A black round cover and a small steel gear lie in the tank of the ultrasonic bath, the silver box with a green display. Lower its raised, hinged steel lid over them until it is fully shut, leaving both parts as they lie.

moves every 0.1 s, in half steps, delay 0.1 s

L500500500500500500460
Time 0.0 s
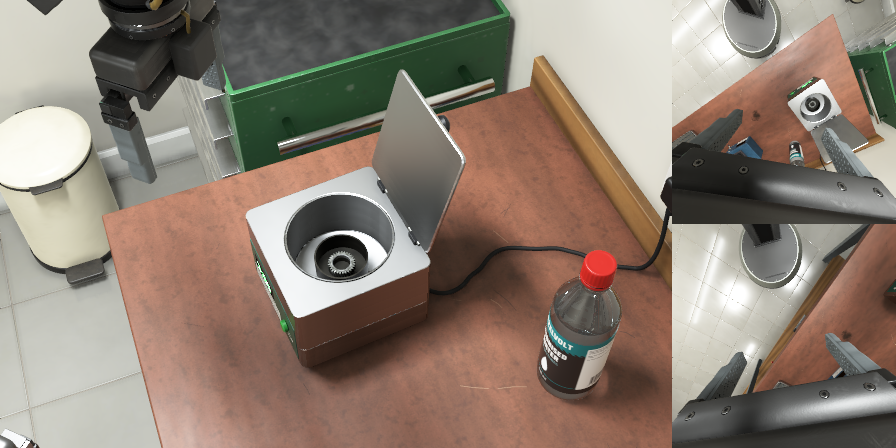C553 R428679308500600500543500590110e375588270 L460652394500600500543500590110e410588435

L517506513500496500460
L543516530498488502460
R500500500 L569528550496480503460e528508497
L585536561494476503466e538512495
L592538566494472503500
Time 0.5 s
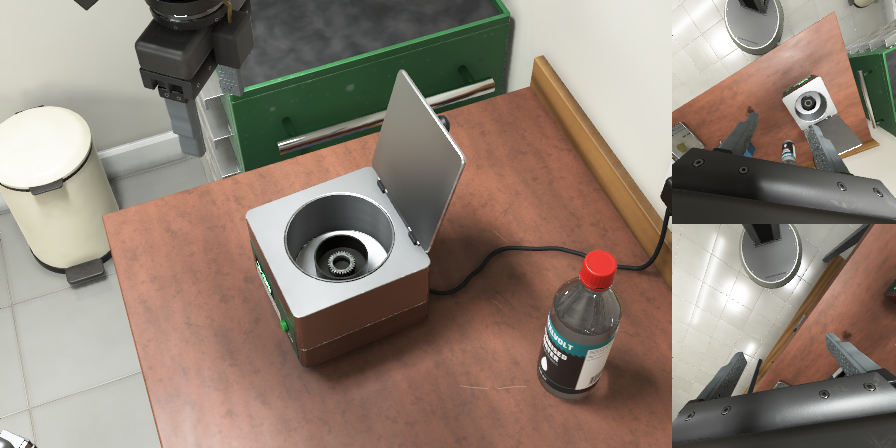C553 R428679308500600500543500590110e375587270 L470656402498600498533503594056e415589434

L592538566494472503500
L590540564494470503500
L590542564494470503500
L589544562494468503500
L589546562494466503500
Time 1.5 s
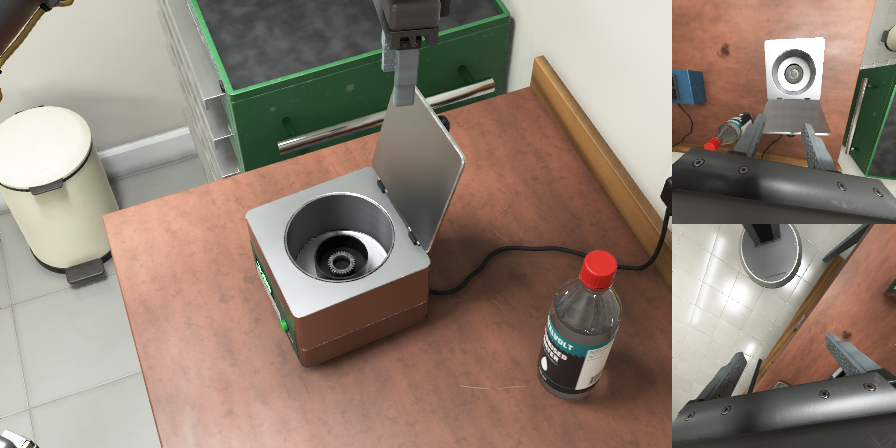C553 R428679308500600500543500590110e375587270 L512678431495599484476514596050e450611426

L559548540494464503500
L544538528494472503500
L528524517496480503500
L514512508498490500500
hold
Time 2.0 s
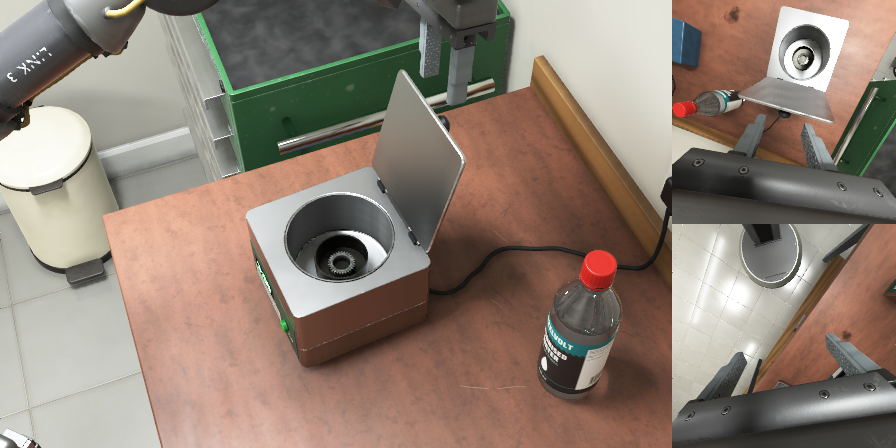C553 R429679308500600500543500590110e375587270 L522687438496598480456517589050e461625422

hold
L498498500
hold
L500506500
L501528496
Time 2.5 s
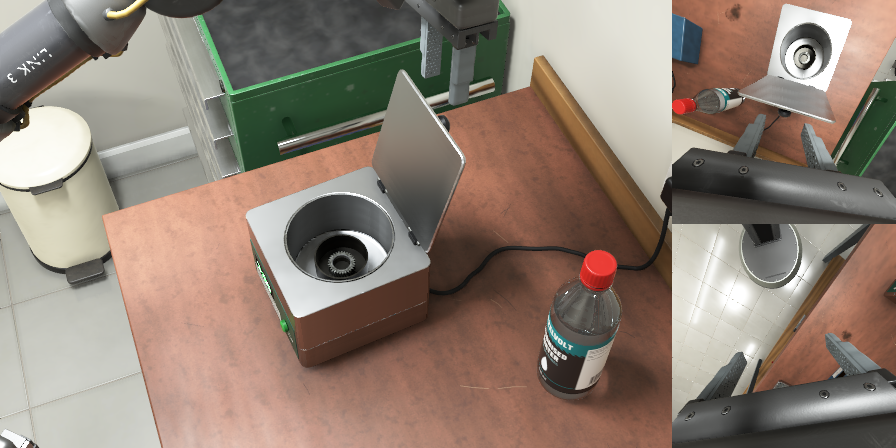C553 R428679308500600500543500590110e375588270 L522687438496598479457517588050e461625423

L500550492
L500564488
L500562488
L498548490
L497530493
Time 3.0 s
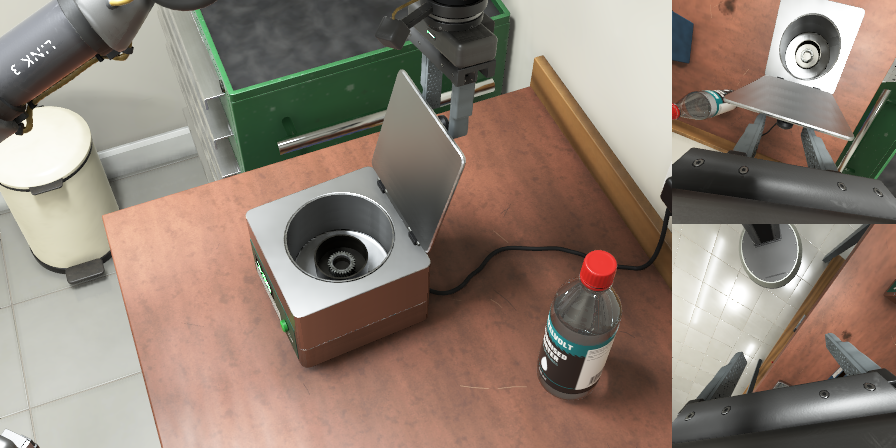C553 R429679308500600500543500590110e375588270 L522700436496598480456517588050e461630429

L499512494
hold
hold
L500500500
hold
hold
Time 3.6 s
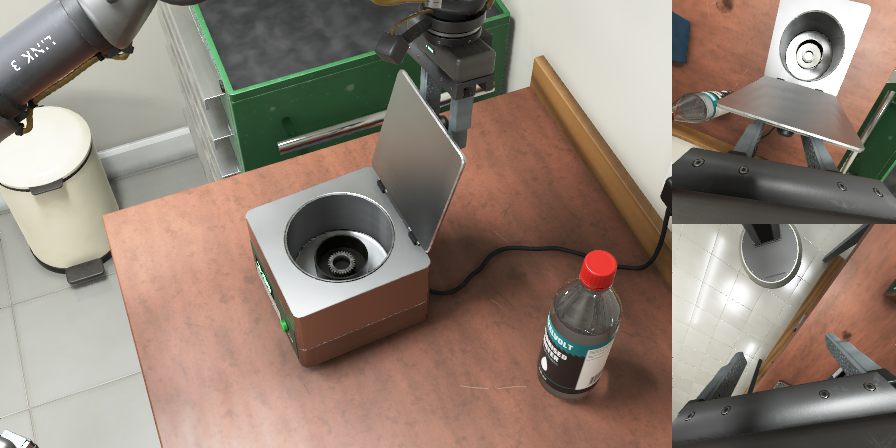C553 R428679308500600500543500590110e375588270 L522702435496598480457517588050e461631430

L498498500500500500469
hold
hold
hold
hold
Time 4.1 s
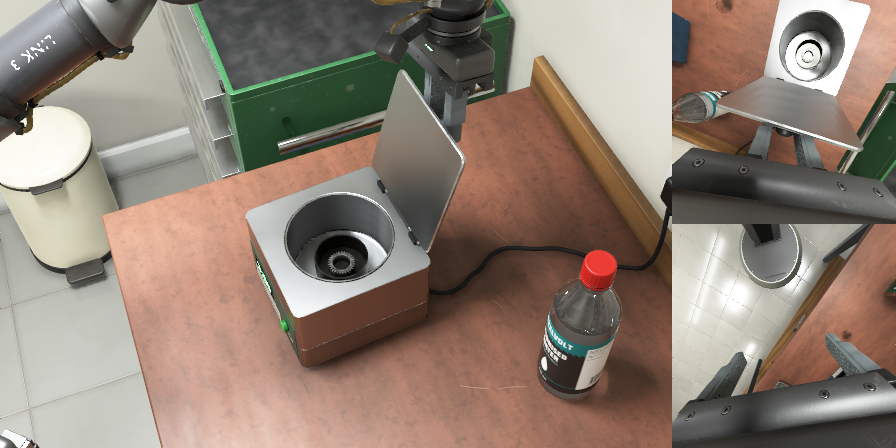C553 R428679308500600500543500590110e375588270 L522702435496598480456517588023e461631430

hold
L497498496500500500494
L484494491498502500500e483482518
L466488484498506502500e467468531
L444486474496510503500
L428488467499512504500
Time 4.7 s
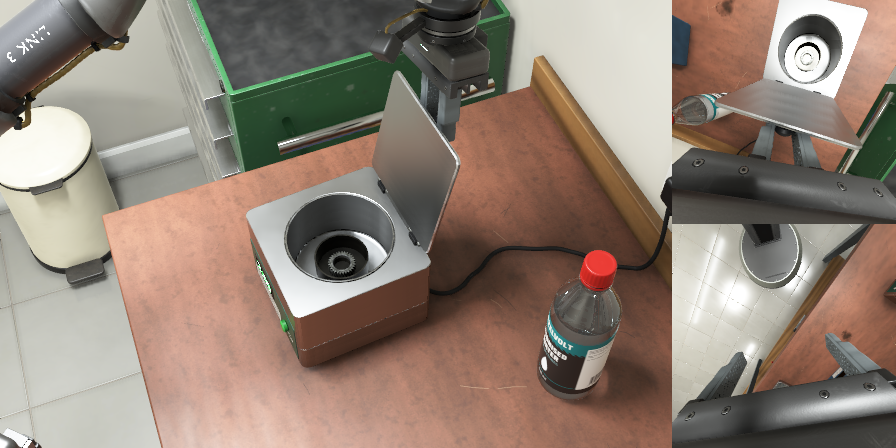C553 R429679308500600500543500590110e375587270 L517700433495598479459517590024e455626436

L415496461499514506500e440468558
L408508459502514508500e444476556
L406522459502514510500
L413534460504514509500
L417548463504512511500
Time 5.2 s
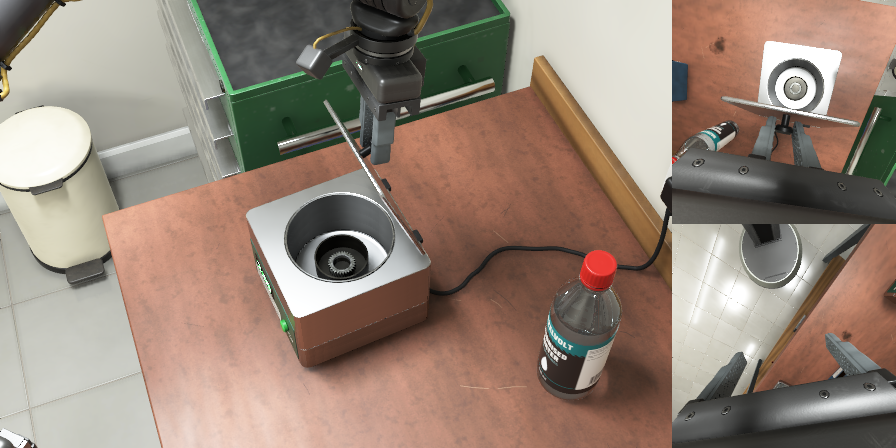C553 R428679308500600500543500590110e375587270 L498701425490598480468515594024e443622450

L424558466506510511500
L435564472508508511500
L446568476508506511500
L458568482508504511500
L469562486508502511500
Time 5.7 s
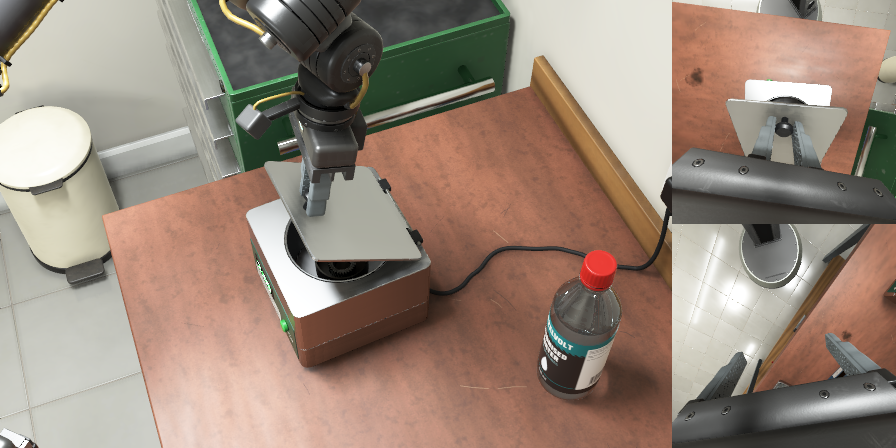C553 R428679308500600500543500590110e375587270 L482716418481597488476507597024e443628455

L480554490508500509500
L486546492505500507500
L491534494
L495526495503500504500e513518495
L497520496503500504500
